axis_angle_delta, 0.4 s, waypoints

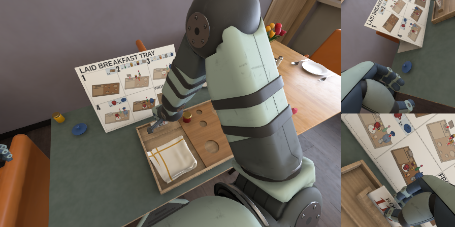R 467 -145 64, -1 -1 -100, 100 6 -1, 3, tips 13 28 105, 18 43 106, 3 43 104, -10 41 102. L 436 331 202, 0 0 -100, -77 64 0, 28, tips 13 -19 104, 17 -60 105, 3 -60 105, -11 -60 102. Base. Head -26 53. Camera 120 -31 604, 54 -27 -80, -44 -90 0

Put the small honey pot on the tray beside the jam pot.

right position: 0.0 0.0 0.0; rotation: 0.08 -0.22 0.97 0.7; gripper: 2.2; thumb: 0.0 -0.7 0.1; index: 0.0 1.2 0.0; middle: 0.0 1.2 0.1; ring: 0.0 1.5 0.0
left position: 0.0 0.0 0.0; rotation: 0.39 -0.26 -0.89 0.5; gripper: 3.0; thumb: 0.0 0.1 0.1; index: 0.0 -0.1 0.1; middle: 0.0 0.0 0.0; ring: 0.0 0.0 0.0
base: 0.0 0.0 0.0
